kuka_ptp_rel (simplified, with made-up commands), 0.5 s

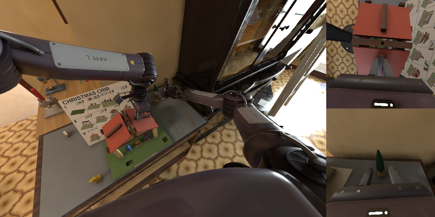R joints 64 35 -91 58 -5 -2 80, 771 -185 90, 79 35 -50, 41 -91 0, 46. L joints 122 -6 -124 85 -70 37 98, 465 -2 231, -6 21 -98, 96 26 0, 13. Torso joints 829. Base. Head -18 50. Camera 130 -26 675, 60 -19 -77, -30 -95 0

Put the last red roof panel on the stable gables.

R: PTP_REL {A1 -0.68, A2 -9.88, A3 0.48, A4 -15.56, A5 0.22, A6 5.63, A7 -0.92}
L: PTP_REL {A1 0.05, A2 -0.07, A3 0.10, A4 0.07, A5 -0.05, A6 -0.01, A7 0.13}
L: GRIP(0.2)
